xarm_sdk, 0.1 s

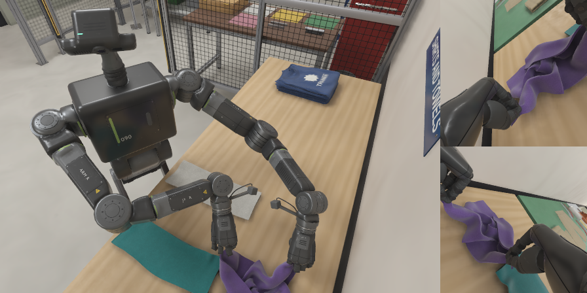R 490 109 915, 8 -3 -100, 91 -41 9, 0, tips 15 41 125, 21 47 125, 8 51 125, -12 47 121, -27 49 109. L 623 264 882, 3 1 -100, -65 76 -1, 0, tips 14 -44 123, 21 -48 125, 0 -54 127, -12 -47 121, -27 -49 110. Base. Camera 784 -103 1761, -59 36 -72, 52 85 0
right.set_servo_cartesian([490.0, 108.8, 915.0, 175.0, -0.1, 65.9])
right.set_gripper_position(0)
right.move_thumb(15.3, 41.3, 125.0)
right.move_index(21.2, 47.0, 124.6)
right.move_middle(8.2, 51.4, 125.2)
right.move_ring(-12.2, 47.4, 121.4)
right.move_little(-27.5, 48.6, 108.9)
left.set_servo_cartesian([622.6, 263.8, 881.8, -179.6, 1.8, -139.6])
left.set_gripper_position(0)
left.move_thumb(13.6, -43.6, 122.9)
left.move_index(21.1, -48.2, 124.9)
left.move_middle(0.5, -53.7, 126.8)
left.move_ring(-12.4, -46.9, 121.4)
left.move_little(-27.2, -49.2, 109.5)
base.move(0.0, 0.0, 0.0)

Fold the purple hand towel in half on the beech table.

right.set_servo_cartesian([497.7, 102.4, 928.7, 173.5, -0.3, 66.9])
right.move_thumb(21.4, 86.6, 97.0)
right.move_index(18.0, 24.2, 111.5)
right.move_middle(4.7, 38.5, 118.1)
right.move_ring(-12.2, 47.3, 121.4)
right.move_little(-27.1, 49.4, 108.7)
left.set_servo_cartesian([618.5, 266.8, 909.2, -178.0, 1.6, -136.0])
left.set_gripper_position(1)
left.move_thumb(20.7, -82.6, 98.9)
left.move_index(18.4, -25.0, 111.9)
left.move_middle(5.5, -36.6, 117.8)
left.move_ring(-12.3, -47.3, 121.1)
left.move_little(-27.6, -49.6, 109.5)
base.move(0.0, 0.1, 0.0)
